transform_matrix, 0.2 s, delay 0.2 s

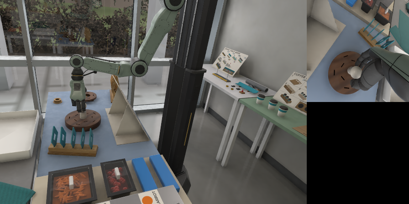R 532 -137 889, -16 -41 -90, 33 84 -44, 51, tips 19 21 149, 31 91 149, 8 91 150, -14 48 80. Base. Camera 815 974 1486, -52 -73 -44, -84 53 11
matrix: -0.931 0.327 -0.160 0.532 0.364 0.836 -0.411 -0.137 -0.001 -0.441 -0.898 0.889; gripper: 0.051; thumb: 0.019 0.021 0.149; index: 0.031 0.091 0.149; middle: 0.008 0.091 0.150; ring: -0.014 0.048 0.080
base: 0.000 0.000 0.000

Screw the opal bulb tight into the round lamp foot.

matrix: -0.958 -0.259 0.123 0.530 -0.287 0.862 -0.418 -0.137 0.002 -0.435 -0.900 0.888; ring: -0.014 0.049 0.079
